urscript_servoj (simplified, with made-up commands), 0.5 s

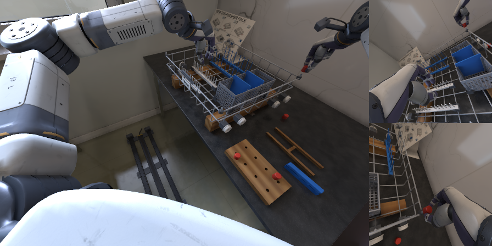R joints 91 30 -61 43 59 -75 9, 778 -340 228, -1 -5 -100, 100 -1 -1, 7, tips 15 32 124, 15 63 125, 6 45 63, -10 43 56, -22 41 51. L joints 106 39 -92 94 77 -52 33, 656 88 267, 22 -12 -97, -85 47 -25, 20, tips 15 -29 124, 23 -64 125, 6 -65 125, -10 -40 66, -21 -39 60. Torso joints 568. Base. Camera 122 21 513, 59 17 -79, 28 -96 0
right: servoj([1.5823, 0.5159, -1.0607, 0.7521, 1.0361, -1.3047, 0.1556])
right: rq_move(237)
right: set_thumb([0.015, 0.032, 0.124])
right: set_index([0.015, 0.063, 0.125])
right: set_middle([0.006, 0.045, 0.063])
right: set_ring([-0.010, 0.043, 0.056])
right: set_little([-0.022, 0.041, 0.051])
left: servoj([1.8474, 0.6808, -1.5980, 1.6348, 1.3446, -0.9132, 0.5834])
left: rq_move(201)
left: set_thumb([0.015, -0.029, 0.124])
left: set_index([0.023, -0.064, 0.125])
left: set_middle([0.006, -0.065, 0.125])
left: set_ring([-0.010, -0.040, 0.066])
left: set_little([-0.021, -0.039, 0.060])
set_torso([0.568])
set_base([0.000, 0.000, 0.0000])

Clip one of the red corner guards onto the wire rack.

right: servoj([1.5746, 0.5163, -1.0580, 0.7498, 1.0407, -1.3076, 0.1539])
right: rq_move(255)
right: set_thumb([0.016, 0.043, 0.121])
right: set_index([0.017, 0.053, 0.122])
right: set_ring([-0.010, 0.042, 0.056])
right: set_little([-0.021, 0.041, 0.052])
left: set_thumb([0.015, -0.028, 0.124])
left: set_index([0.023, -0.065, 0.125])
left: set_middle([0.006, -0.065, 0.126])
left: set_ring([-0.010, -0.040, 0.067])
set_base([0.000, 0.000, -0.0004])
